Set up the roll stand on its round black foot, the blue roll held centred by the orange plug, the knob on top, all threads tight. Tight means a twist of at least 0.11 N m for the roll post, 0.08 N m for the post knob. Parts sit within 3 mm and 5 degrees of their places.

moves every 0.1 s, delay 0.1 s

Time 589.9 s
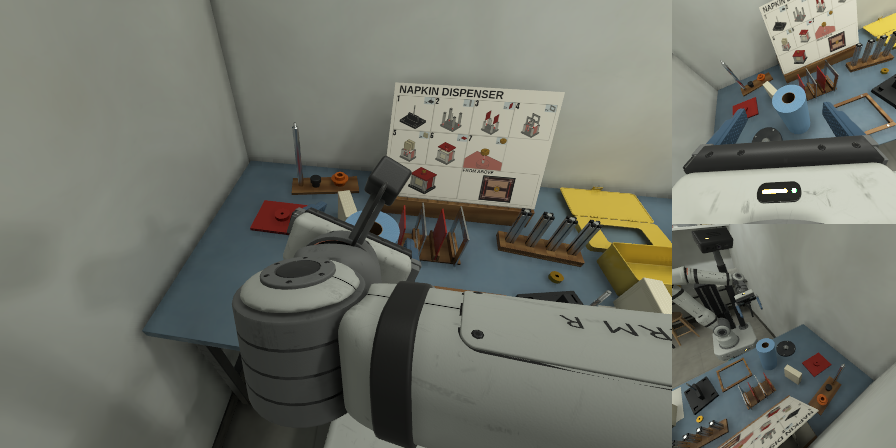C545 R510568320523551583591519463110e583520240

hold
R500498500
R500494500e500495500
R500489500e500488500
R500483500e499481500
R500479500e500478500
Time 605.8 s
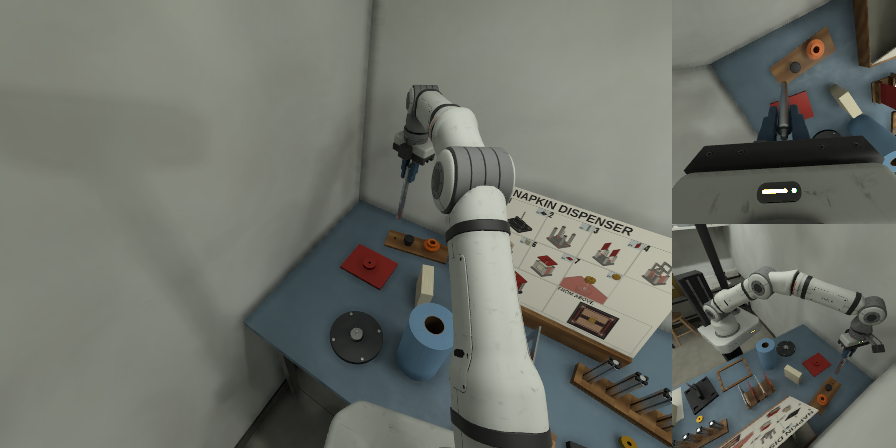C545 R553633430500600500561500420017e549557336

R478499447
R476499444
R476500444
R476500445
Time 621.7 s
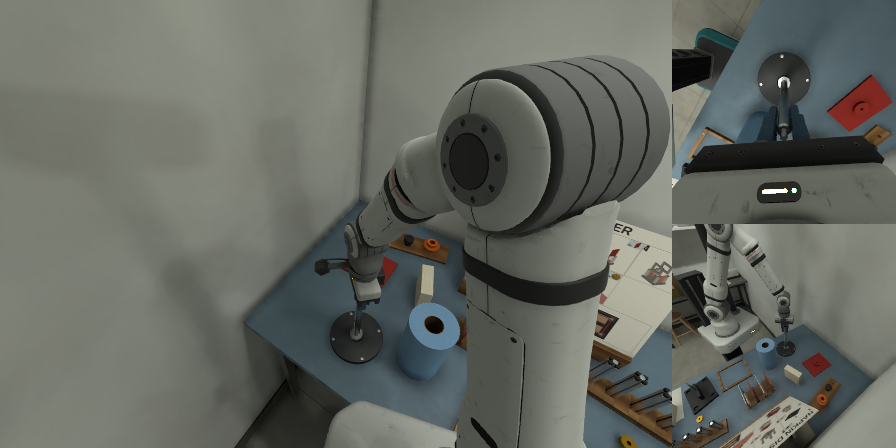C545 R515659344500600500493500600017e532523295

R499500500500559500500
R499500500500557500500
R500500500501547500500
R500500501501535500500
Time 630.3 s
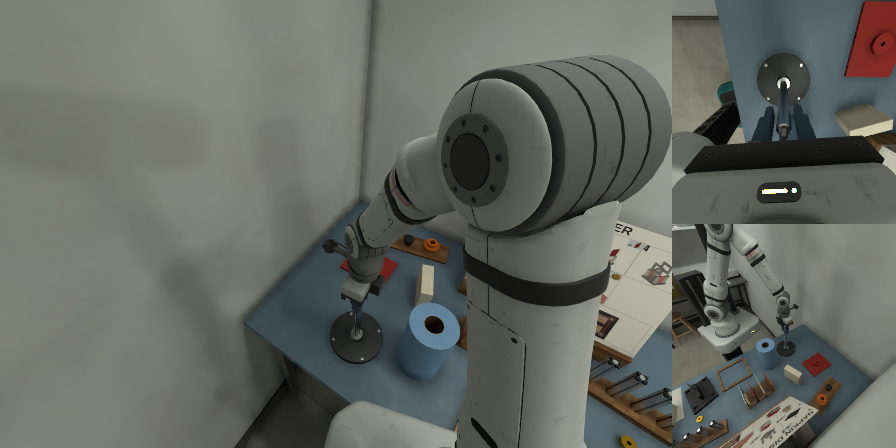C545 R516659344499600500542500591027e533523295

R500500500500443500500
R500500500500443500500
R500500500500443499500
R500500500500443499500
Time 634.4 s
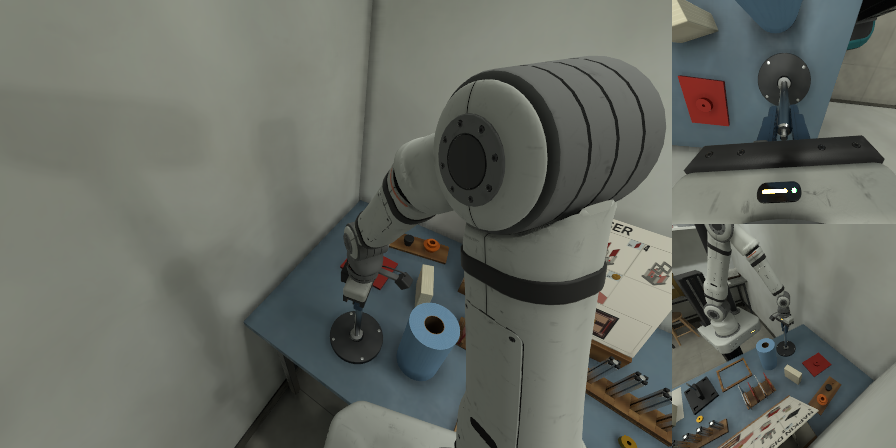C545 R516659344501600500442500419017e532523295

R500500500501558500500
R500500500501558500500
R500500500501559500500
R500500500501559500500
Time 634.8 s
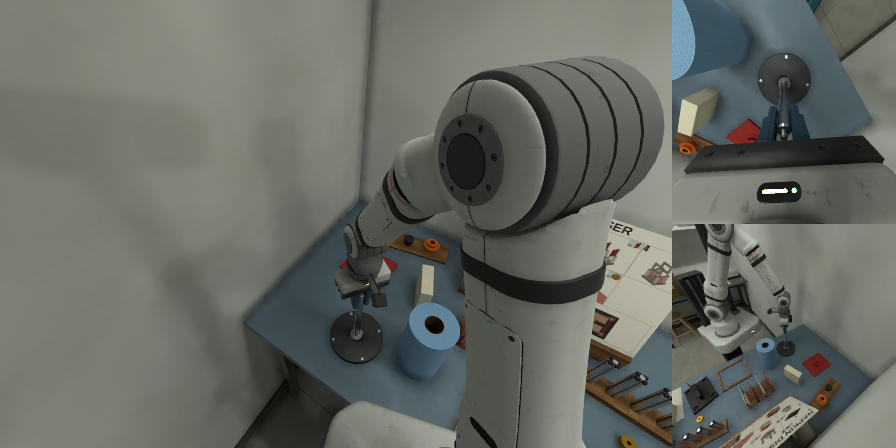C545 R516659344500600499403500476017e532523295

R500500500501558500500
R500500500501558500500
R500500500500558500500
R500500500500559500500
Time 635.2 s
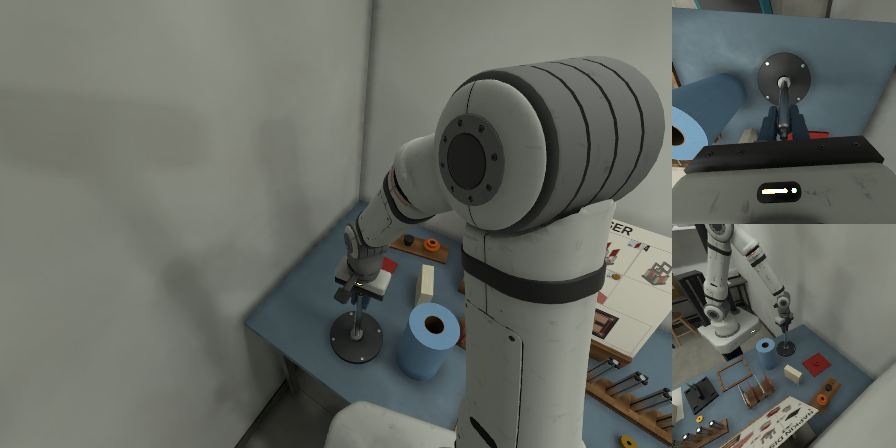C545 R516659344500600499416500554017e532523295

R500500500500559500500
R500500500501559500500
R500500500501558500500
R500500500500558500500
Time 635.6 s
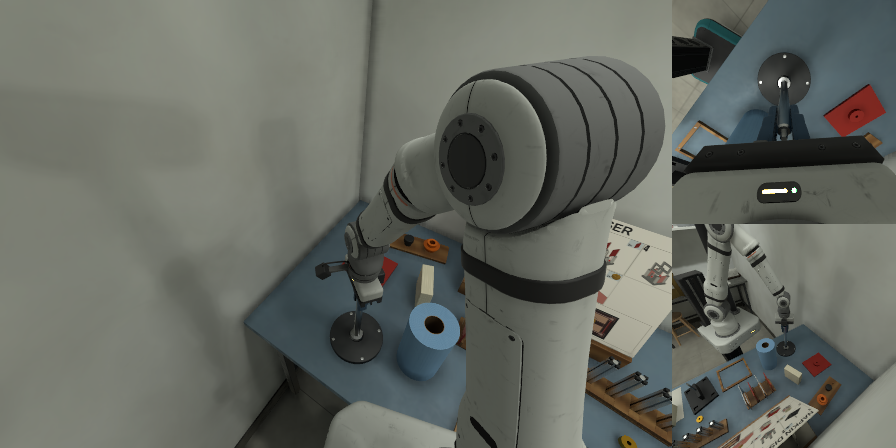C545 R516659344500600499483500598017e533523295

R500500501500558500500
R500500500501557500500
R500500500501547500500
R500500500500534500500
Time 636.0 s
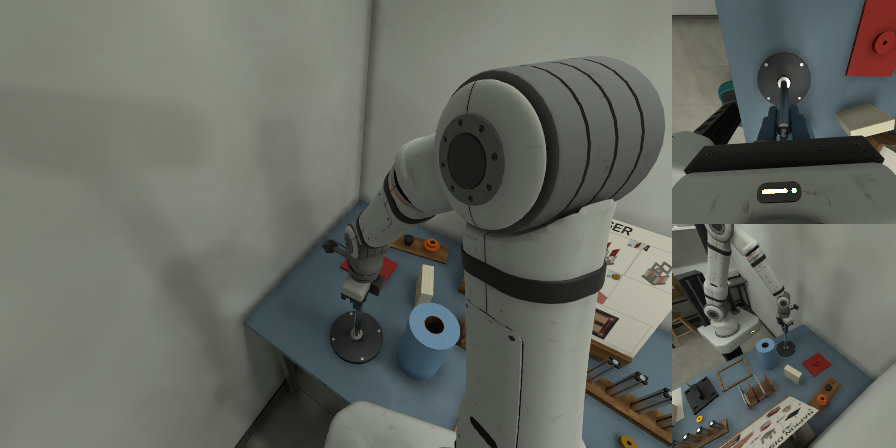C545 R516659344500600500566500575017e532523295

R500500501500522500500
R500500500501514500510
R500500500501507500500
hold
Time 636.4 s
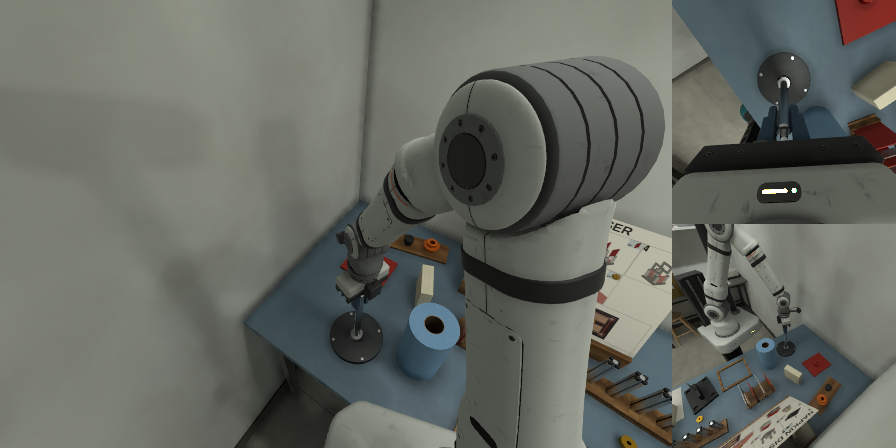C545 R516659344500600500584500555017e532523295

R500500500500500500500
hold
hold
hold
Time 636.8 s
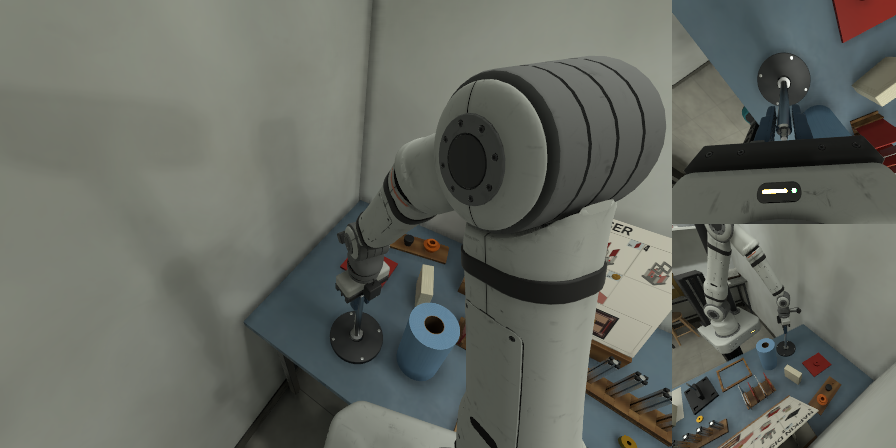C545 R516659344500600500585500553027e532523295

R500499500
hold
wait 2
R500500500500478500500
R500500500500456500500
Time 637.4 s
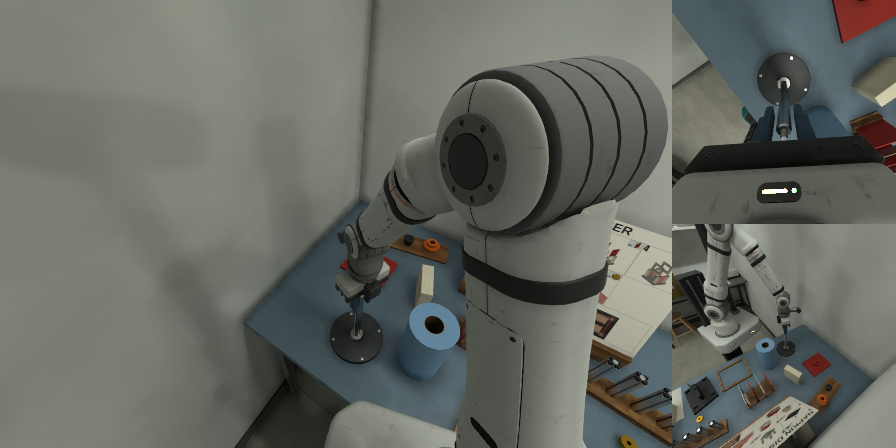C545 R516659344500600500580500561027e533523295

R500500500500444500500
R500500500500444500500
R500500500500443500500
R500500500500443500500
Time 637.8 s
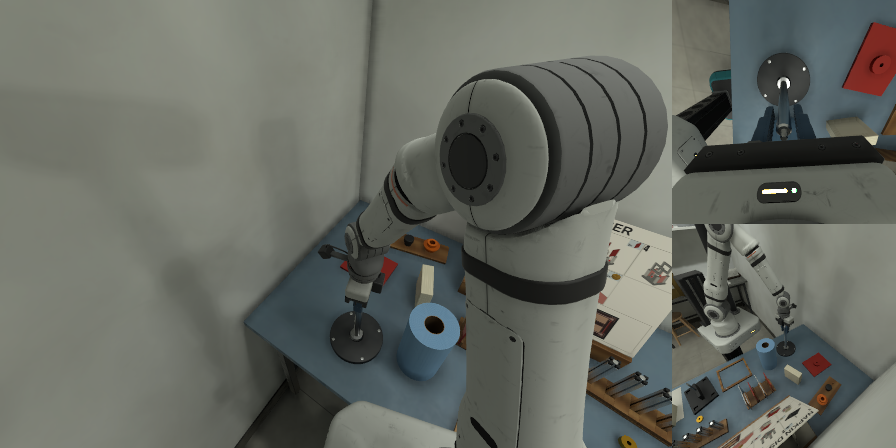C545 R516659344499600500514500599027e533523295

R500500500500443500500
R500500500500444499500
R500500500500443499500
R500500500500443500500
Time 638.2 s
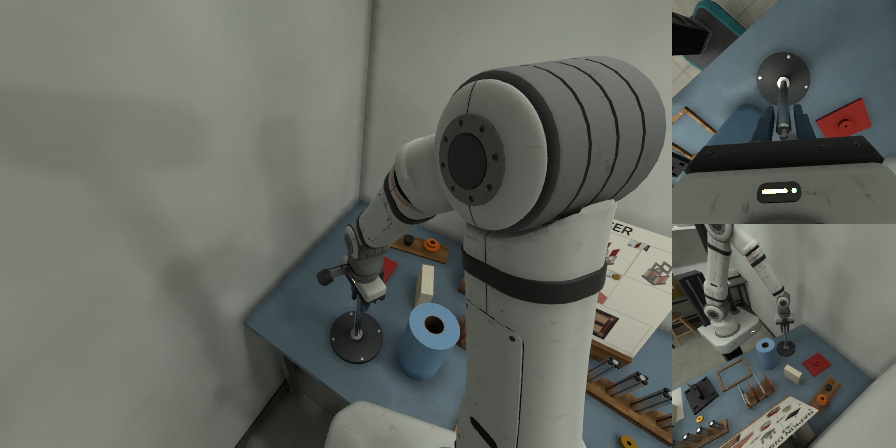C545 R516659344500600500439500579027e532523295

R500500500499443500500
R500499500500444500500
R500499500500443500500
R500500499500443500500
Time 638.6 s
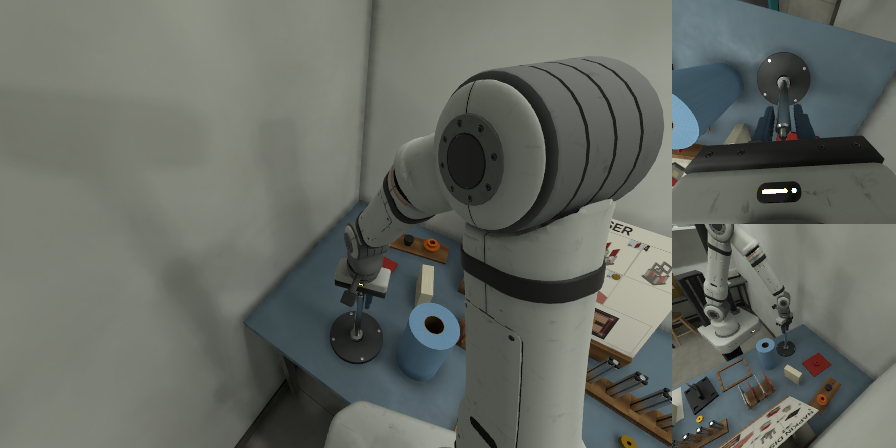C545 R515659344500600500403500522027e532523295

R500500500500443499500
R500500500500444499500
R500500500500444499500
R500500500500443500500
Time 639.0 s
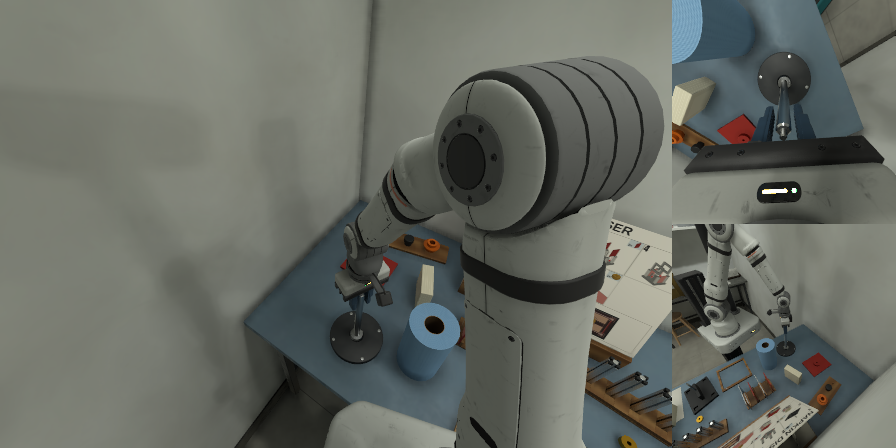C545 R516659344500600500416500446027e532523295

R500500500500443500500
R500500500500443500500
R500499500500443500500
R500499500500443500500
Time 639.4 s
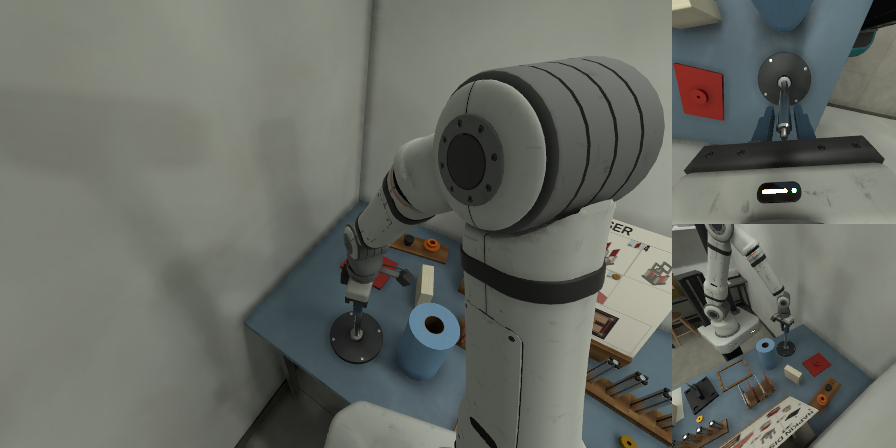C545 R515659344500600500479500402027e532523295

R500500500500444499500
R500500500500444499500
R500500500500443500500
R500500500500447500500
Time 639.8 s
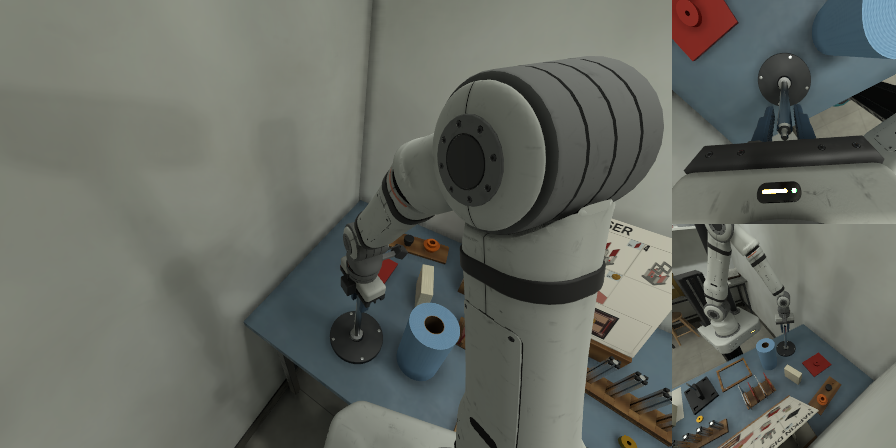C545 R515659344500600500555500416027e532523295

R501500500500465500500
hold
hold
R500500500500500500481
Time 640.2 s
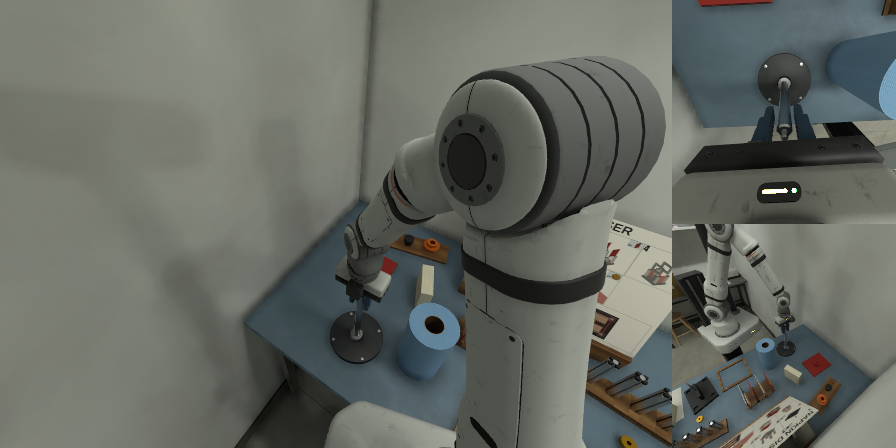C545 R516659344500600500584500445027e532523295

hold
hold
hold
hold
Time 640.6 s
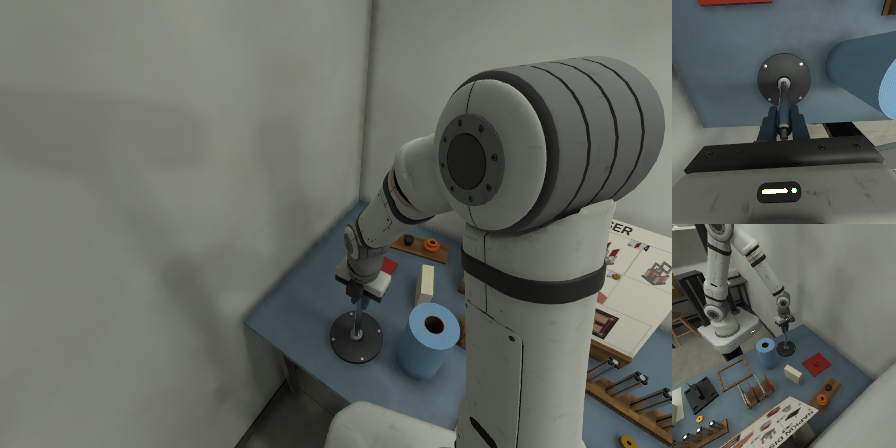C545 R516659344500600500584500445017e532523295

hold
R500500500500504500500
R500500500500521500500
R500500500500541500500
R499500500500553500500
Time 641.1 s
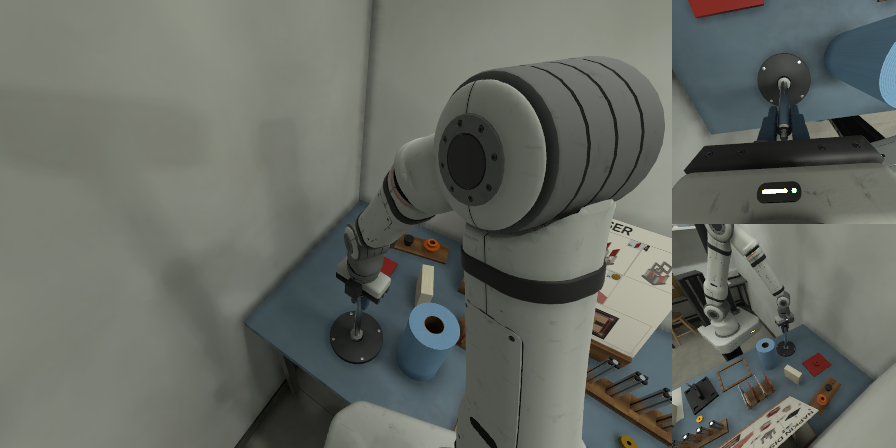C545 R516659344500600500572500431017e532523295

R499500500500555500500
R499500500501555500500
R499500500501555500500
R499500500501555500500
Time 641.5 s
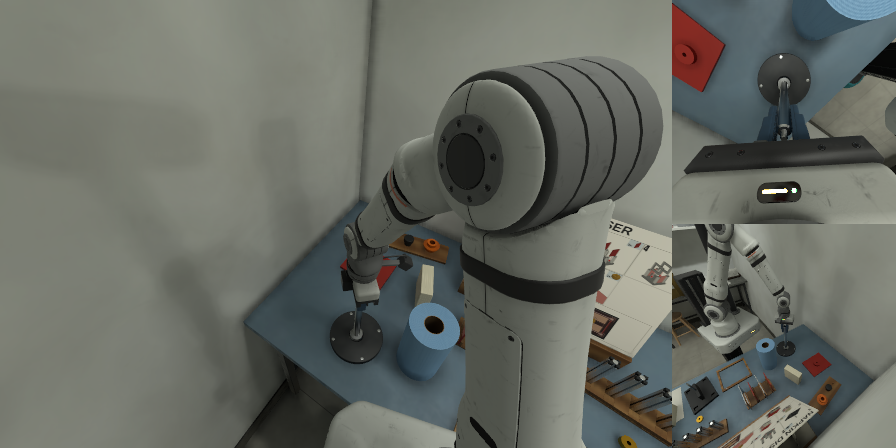C545 R516659344501600500504500400017e532523295

R499500500501556500500
R499500501501556500500
R499500501501555500500
R499500501501555500500
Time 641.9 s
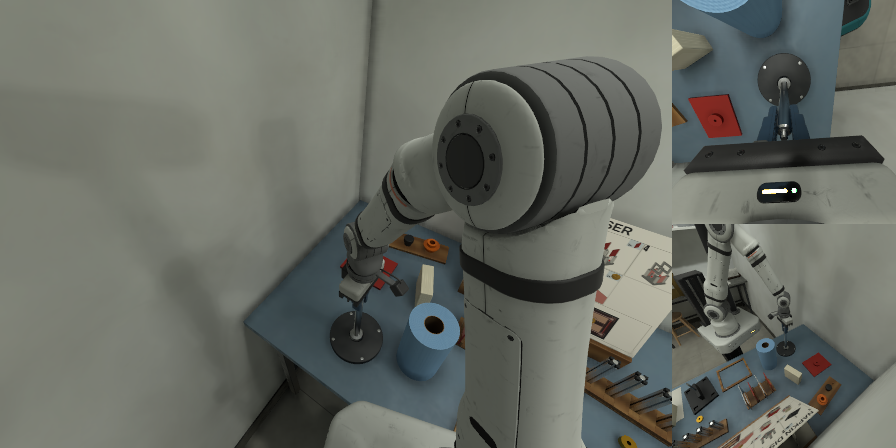C545 R516659344500600499433500426017e532523295

R500500501501555500500
R500500501501556500500
R500500501501556500500
R500500501501555500500
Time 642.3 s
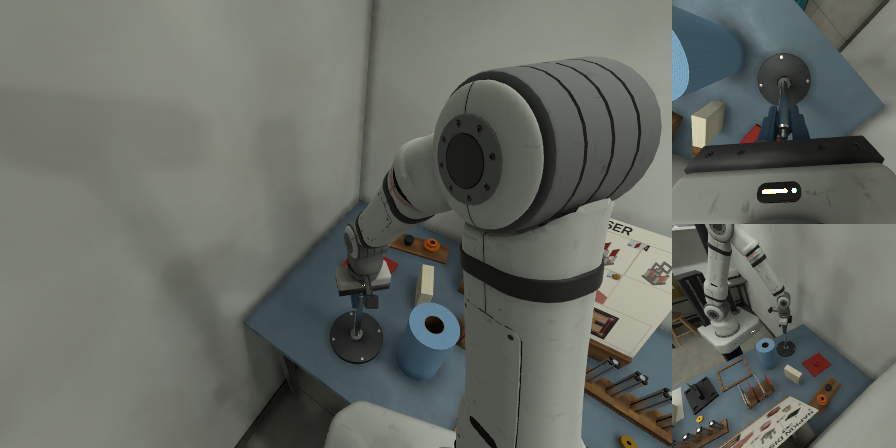C545 R516659344500600499400500503017e532523296

R500500501501555500500
R500500501501555500500
R500500501501555500500
R500500501501555500500
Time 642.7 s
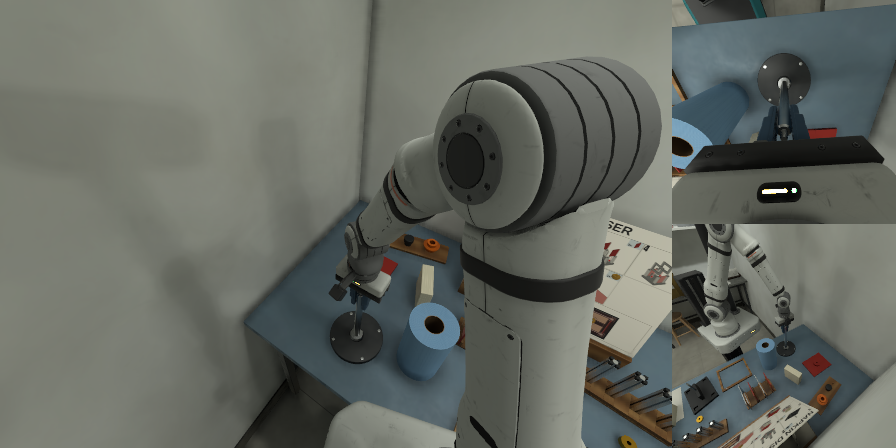C545 R516660344500600499424500565017e532523296

R500500501501556500500
R500500501501556500500
R500500500501555500500
R500500500500550500500
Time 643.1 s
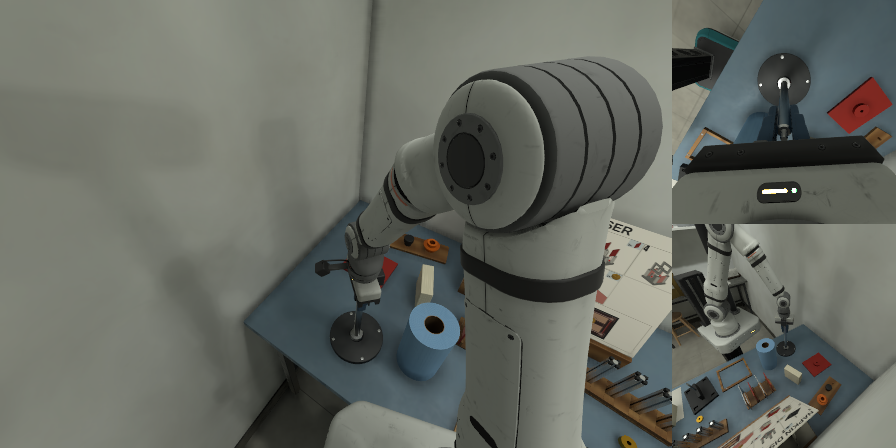C545 R515660344499600499491500600017e532523295

R500500500500545500500
R500500500500538500500
R500500500500533500500
R500500500500528500500
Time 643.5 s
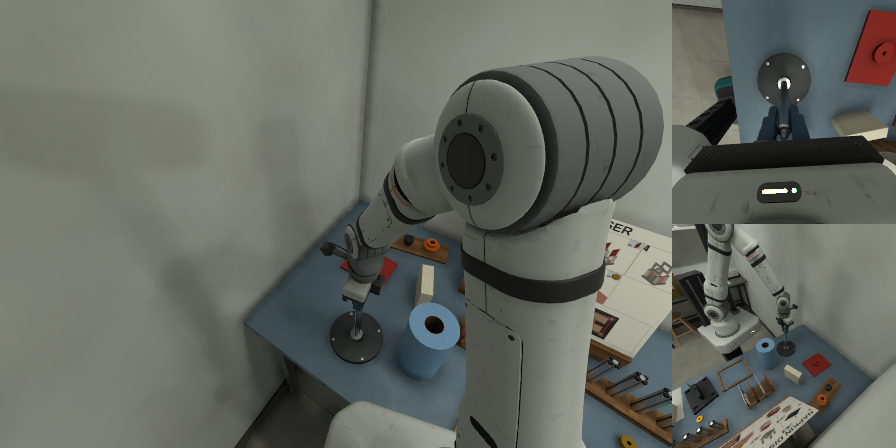C545 R515660344499600500548500588017e532523295

R500500500500524500500
R500500500500520500500
R500500500500517500500
R500500500500510500500
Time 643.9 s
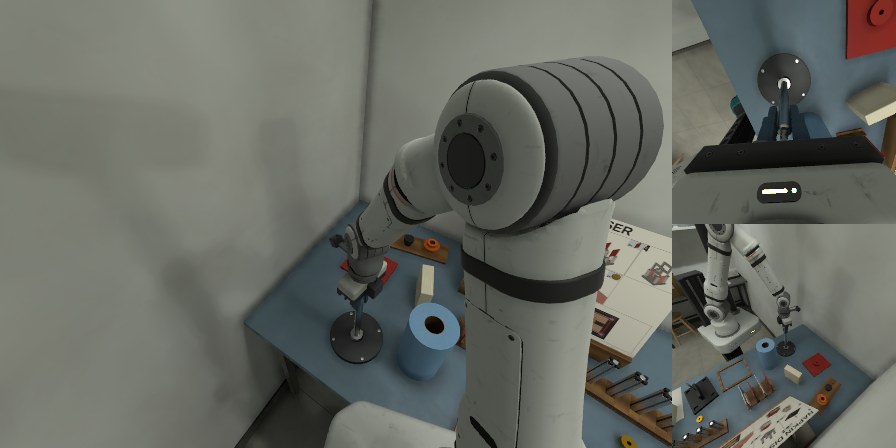C545 R515660344499600500575500567018e532523295

R500500500500504500500
hold
hold
R500500500500501500513
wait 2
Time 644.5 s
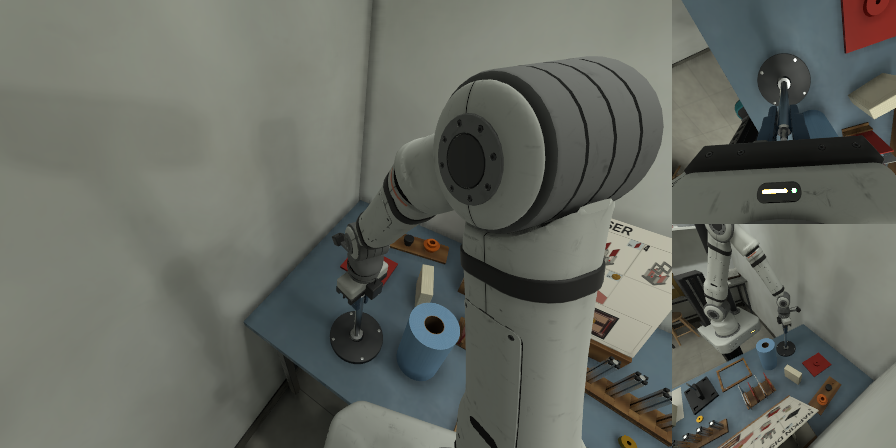C545 R515660344499600500577500564017e532523295

hold
hold
hold
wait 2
R500492499
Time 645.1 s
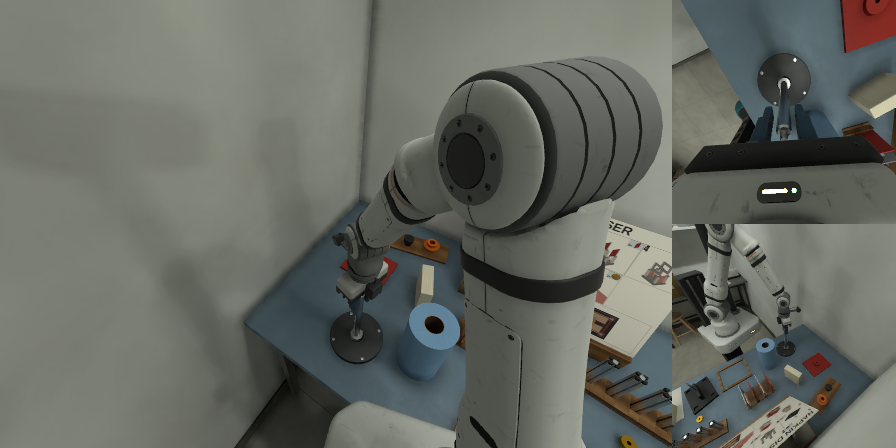C545 R515660344499600500577500564030e532523295

R500482499
R501470499
R501462500
R500458500
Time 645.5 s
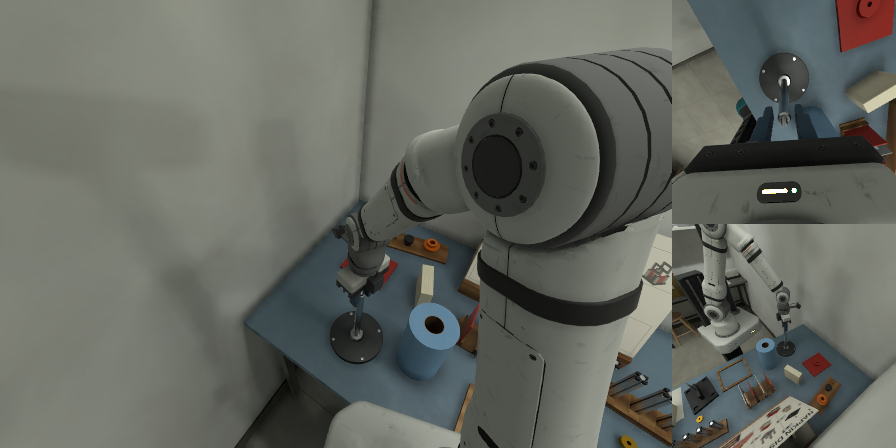C545 R516651344499600500577500564030e534521290

R500460500
R500469500
R500479500
R500489500
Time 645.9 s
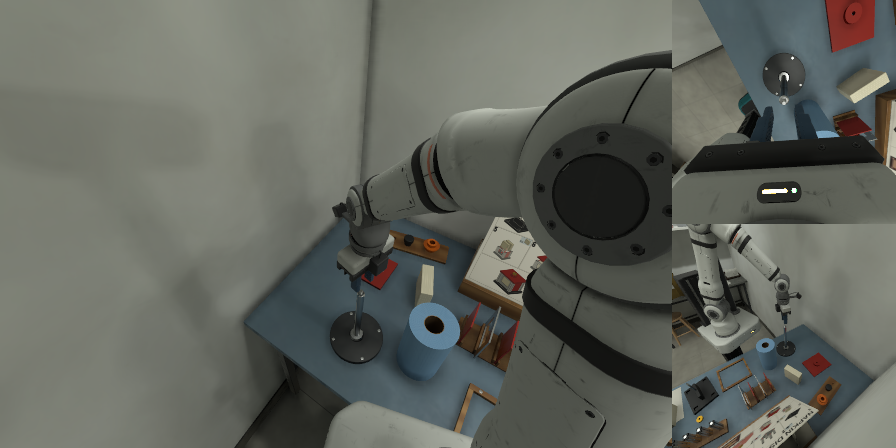C545 R516637344499600500577500564030e538516279

hold
hold
hold
B497500500
B488500500
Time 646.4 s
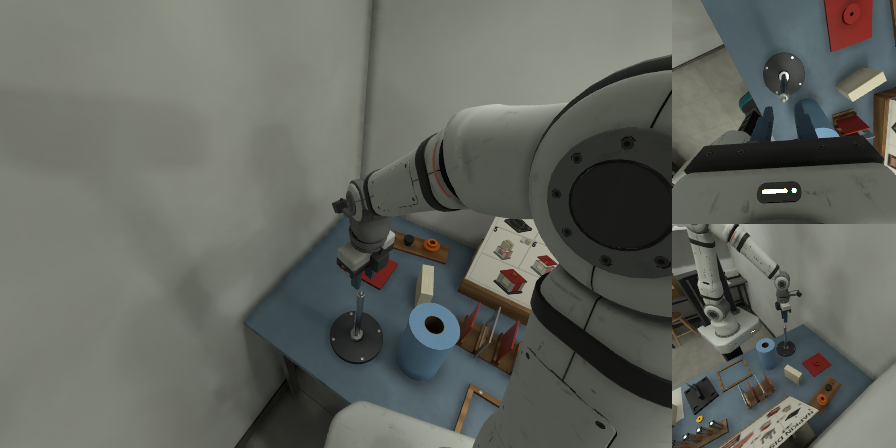C545 R515635344499600500577501564030e539516276

B475500500
B464500499
B457500499
B456500499
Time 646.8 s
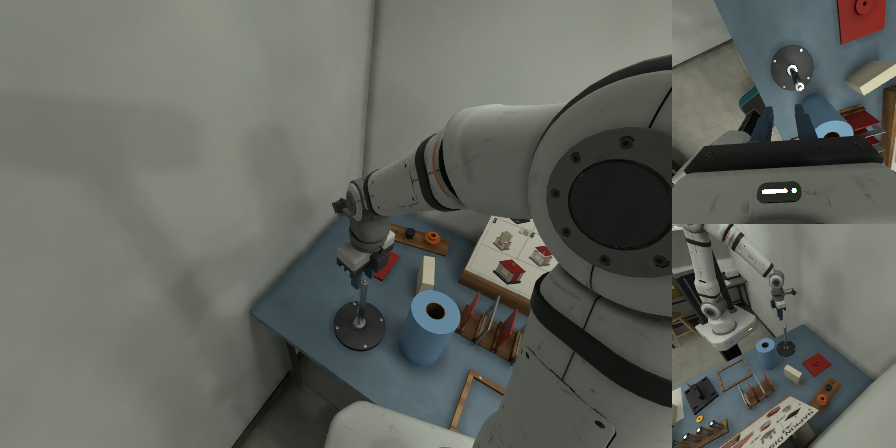C545 R516635344499600500577501564030e539516279

B459500499
B468500499
B480500498
hold
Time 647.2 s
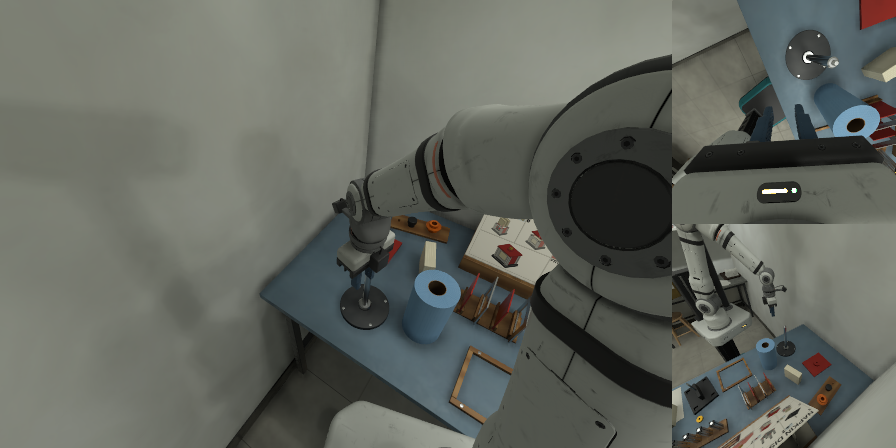C545 R516635345499600500577500564030e539516279

hold
hold
hold
hold
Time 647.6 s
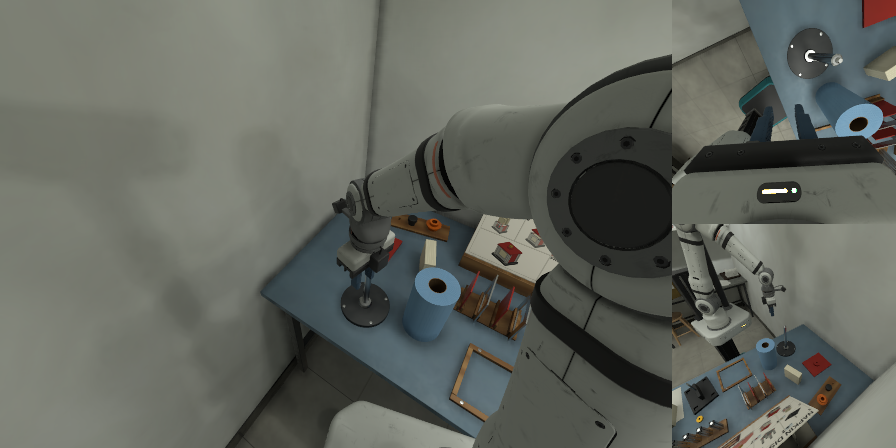C545 R516635344499600500577500564030e539516277

hold
R507495500501500501540 B500500500
R515490501502501502540
R528486505505502503540
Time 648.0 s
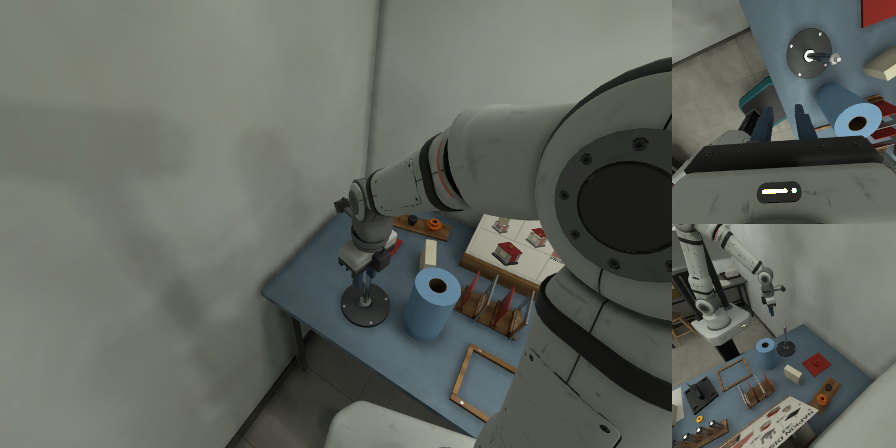C545 R518633344498600501577501563036e540515275

R537488512506502505540
R543492519508503506540
R546497522510503507540
R548499521512503508540
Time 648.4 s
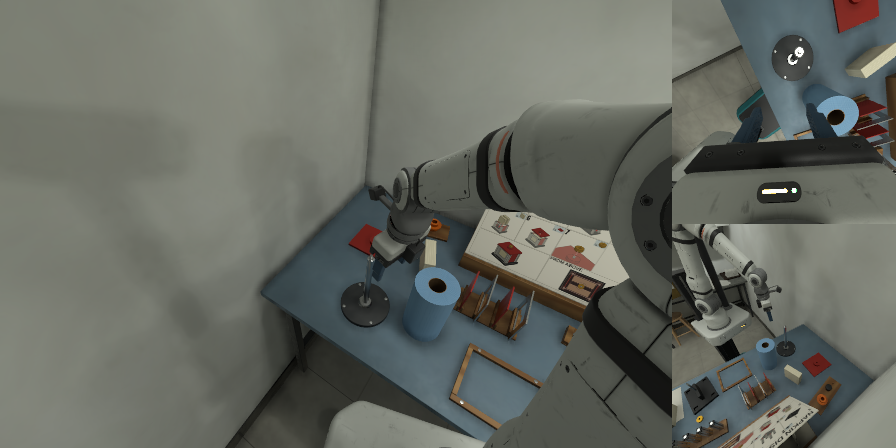C545 R532630350491599510579501561068e544514271

R550499517512504508538
R551499508512504508500
R550499497512504508500
R547499484513504508500
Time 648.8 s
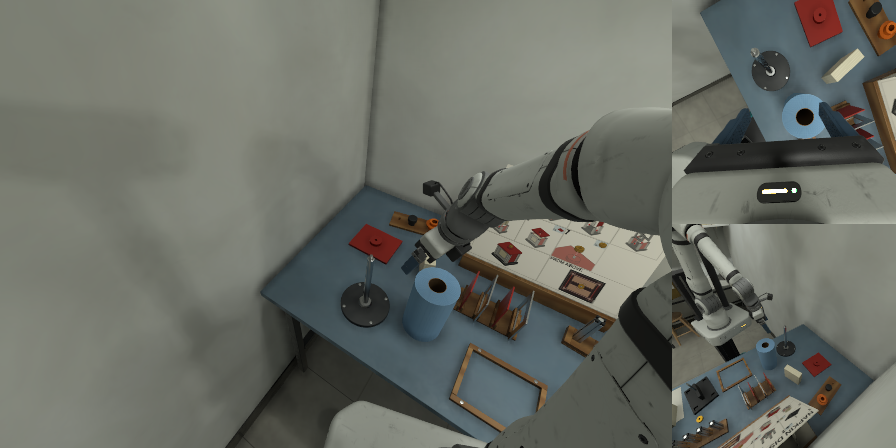C545 R555630354479593529583501556108e550514268

R542499476512503507500
R532506475510503506500
R523514480508502505500
R513528488507502504500
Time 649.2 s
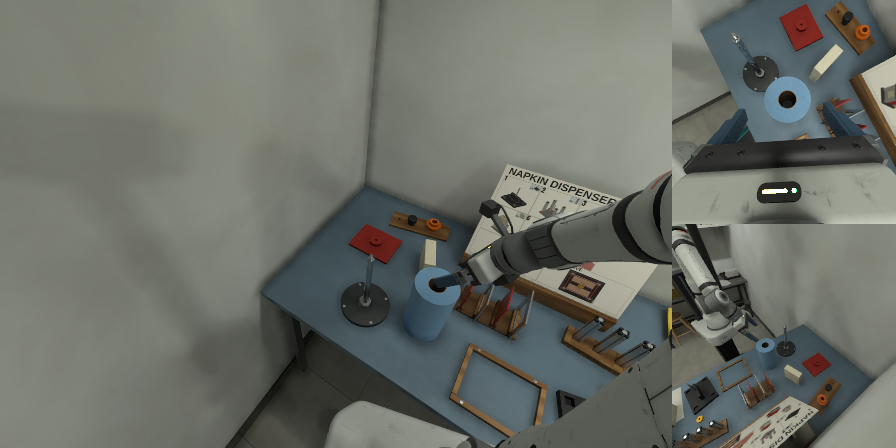C545 R568631347473586543585500552110e552513264

R506537495507502503500
R502538499
R501531501
R500519500501500500500
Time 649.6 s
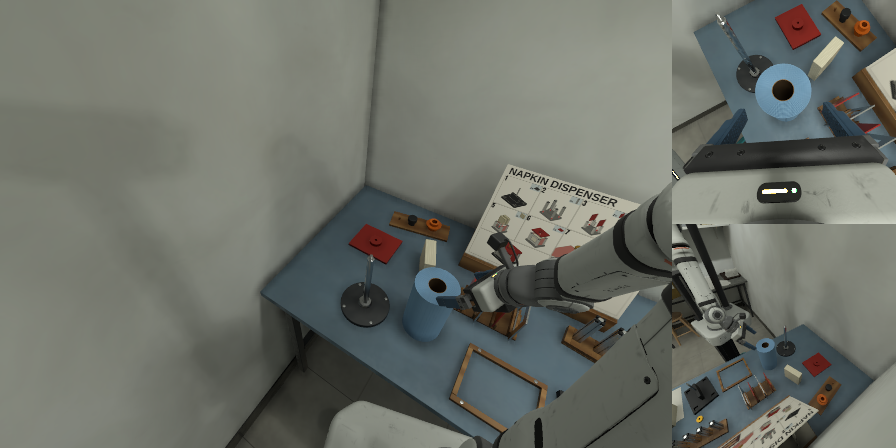C545 R570644344471582549586500551110e560516273

R499509500
R500503500
hold
R500500500
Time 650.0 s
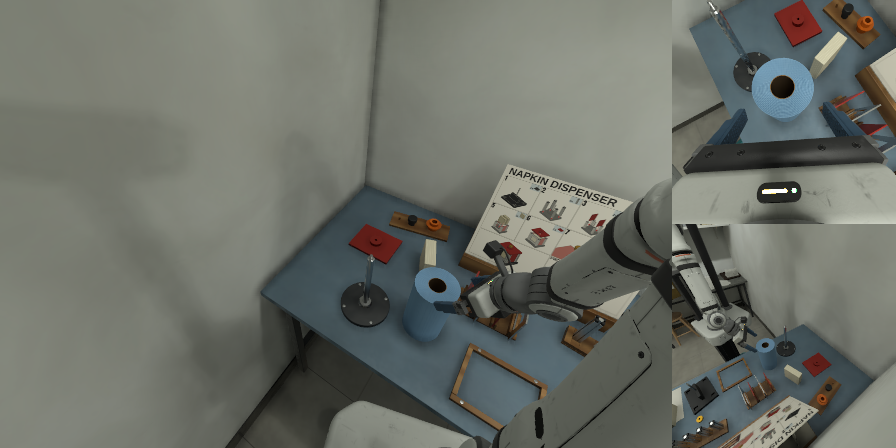C545 R570648344471582550586500551110e564517279

hold
hold
hold
R499508502
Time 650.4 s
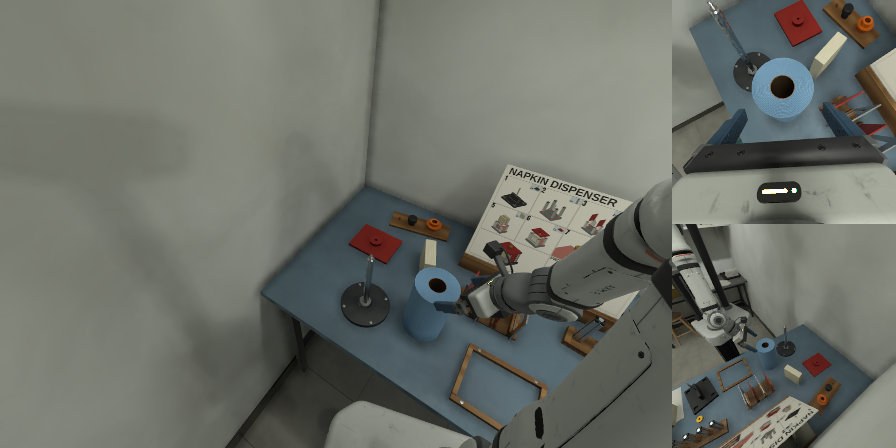C545 R570648344471582550586500551110e564517279

R498518504
R496530507
R494537509
R492534512
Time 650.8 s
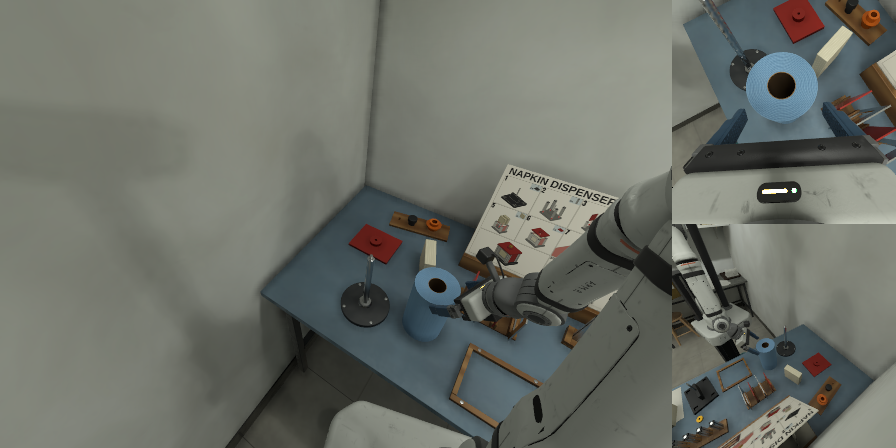C545 R569657346471582550586500551110e567520286

R491526515
R491515515
R491509513
R493505512
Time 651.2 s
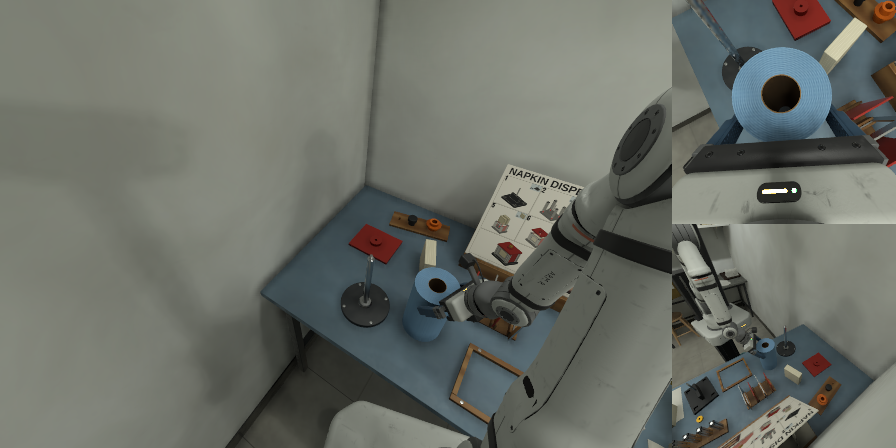C545 R565666351471582550586500551110e571528300

R494503511
R496502507
R498502503500500501487
hold
